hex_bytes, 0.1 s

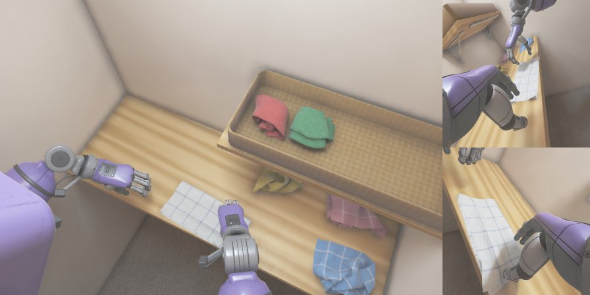R -26 895 254, 0 100 7, -14 -7 99, 61, tips 15 9 124, 21 85 125, 4 84 125, -13 86 122. L -290 865 348, 24 97 -2, -97 24 10, 46, tips 14 -17 124, 21 -77 125, 4 -78 125, -13 -78 122. Base. Camera 1748, -4 87 49, 100 5 0

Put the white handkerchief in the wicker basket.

80E8098078018027E05F88008008008017F18008008008007FF7F1800800800800800800800848800800800800800800800800800800800800800800800
